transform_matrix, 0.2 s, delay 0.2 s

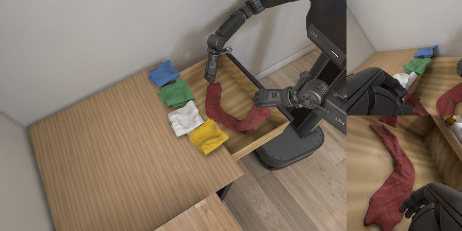R 432 -288 733, -9 -11 -99, 61 78 -14, 34, tips 12 16 105, 18 62 105, 3 62 105, -10 63 102, -23 64 92. L 444 85 1030, -9 -31 -95, -84 54 -9, 0, tips 14 -39 102, 17 -51 105, 3 -48 105, -10 -44 102, -23 -46 92. Base. Camera 873 429 1802, -11 -48 -87, -92 38 -9
right matrix: -0.787 0.611 -0.085 0.432 0.617 0.779 -0.111 -0.288 -0.001 -0.140 -0.990 0.733; gripper: 0.034; thumb: 0.012 0.016 0.105; index: 0.018 0.062 0.105; middle: 0.003 0.062 0.105; ring: -0.010 0.063 0.102; little: -0.023 0.064 0.092
left matrix: -0.540 -0.837 -0.092 0.444 -0.784 0.539 -0.308 0.085 0.308 -0.095 -0.947 1.030; gripper: 0.000; thumb: 0.014 -0.039 0.102; index: 0.017 -0.051 0.105; middle: 0.003 -0.048 0.105; ring: -0.010 -0.044 0.102; little: -0.023 -0.046 0.092
base: 0.000 0.000 0.000

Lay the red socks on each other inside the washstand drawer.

right matrix: -0.787 0.611 -0.085 0.432 0.617 0.779 -0.110 -0.288 -0.001 -0.139 -0.990 0.733
left matrix: -0.656 -0.751 -0.070 0.443 -0.725 0.654 -0.216 0.087 0.209 -0.091 -0.974 1.016; thumb: 0.015 -0.051 0.096; index: 0.017 -0.040 0.101; middle: 0.004 -0.043 0.103
